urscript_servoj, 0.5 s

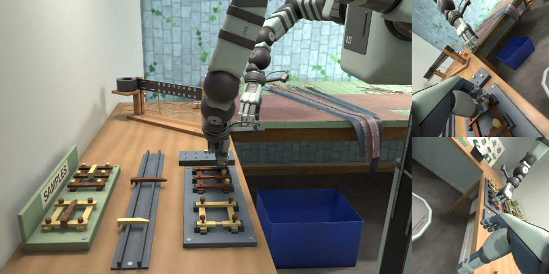R joints 105 77 46 131 31 2 -115, 328 -208 68, -1 0 -100, 36 93 -1, 81, tips 13 -10 103, 18 89 104, 3 90 105, -11 90 102. L joints 111 -6 -3 99 -45 -4 -74, 424 42 39, -4 -6 -100, -8 100 -5, 0, tips 8 -34 104, 23 -47 107, 5 -44 104, -8 -36 47. Torso joints 817. Base. Camera 440 859 399, 3 -94 -34, -100 -3 1
servoj([1.8249, 1.3372, 0.8047, 2.2906, 0.5344, 0.0294, -2.0063]) # right
rq_move(0) # right
set_thumb([0.013, -0.010, 0.103]) # right
set_index([0.018, 0.089, 0.104]) # right
set_middle([0.003, 0.090, 0.105]) # right
set_ring([-0.011, 0.090, 0.102]) # right
servoj([1.9300, -0.1034, -0.0577, 1.7364, -0.7900, -0.0687, -1.2893]) # left
rq_move(255) # left
set_thumb([0.008, -0.034, 0.104]) # left
set_index([0.023, -0.047, 0.107]) # left
set_middle([0.005, -0.044, 0.104]) # left
set_ring([-0.008, -0.036, 0.047]) # left
set_torso([0.817])
set_base([0.000, 0.000, 0.0000])

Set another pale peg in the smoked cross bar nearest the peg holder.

servoj([1.8256, 1.3387, 0.8046, 2.2920, 0.5351, 0.0300, -2.0066]) # right
servoj([1.9290, -0.1037, -0.0580, 1.7362, -0.7892, -0.0671, -1.2893]) # left
rq_move(207) # left
set_thumb([0.010, -0.025, 0.103]) # left
set_index([0.022, -0.057, 0.105]) # left
set_middle([0.005, -0.052, 0.105]) # left
set_ring([-0.008, -0.035, 0.050]) # left
set_base([0.000, 0.000, 0.0003])
